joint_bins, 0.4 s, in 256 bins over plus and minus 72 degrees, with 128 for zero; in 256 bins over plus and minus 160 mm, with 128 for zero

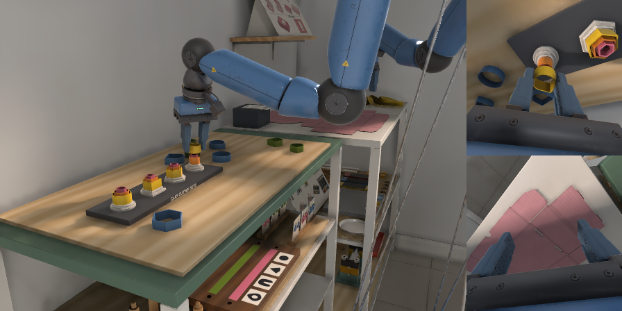R joints 7 29 85 0 -114 -7, 591 -277 152, 0 0 -100, 0 100 0, 94. L joints 40 2 111 10 -101 -39, 409 445 87, 26 0 -97, 2 100 0, 33. Torso joints 773. Base. Camera -490 789 335, 86 -43 -28, -45 -89 -2

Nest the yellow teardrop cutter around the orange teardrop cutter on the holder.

128 128 128 128 128 128 255 128 127 124 128 134 128 75 128 128 128 128
